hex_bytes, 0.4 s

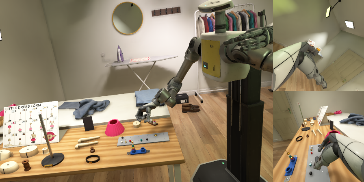R -41 623 1283, -28 75 -60, -92 -3 39, 10, tips 17 32 123, 18 69 124, 6 47 80, -11 44 71. L 326 102 761, -99 11 0, 1 9 100, 104, tips 9 10 133, 25 -112 135, 6 -113 135, -11 -113 131. Base. Camera 1481, -4 30 95, 99 13 0

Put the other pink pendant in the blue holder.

4307CD4FF6ED8E9945E72800800800800800800800800800800800800800800800800800800000800800800800800800800800800800800800800800800
